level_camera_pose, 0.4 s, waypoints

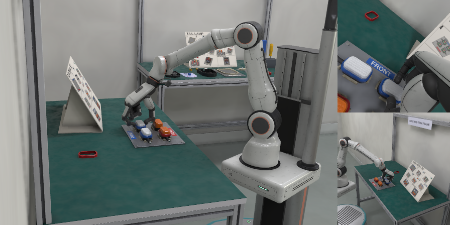R -102 633 1735, 10 99 2, -95 10 -31, 22, tips 24 37 155, 24 96 156, 9 64 89, -14 60 80, -31 59 72. Base. Camera 1459, 1 31 95, 100 -4 0
R474658684510599502405510469022t500500500i500500500m500500500r500500500l500500500 B500500500

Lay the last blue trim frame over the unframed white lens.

R474658684509600502405509469026t500497500i500503500r500499500l501500500
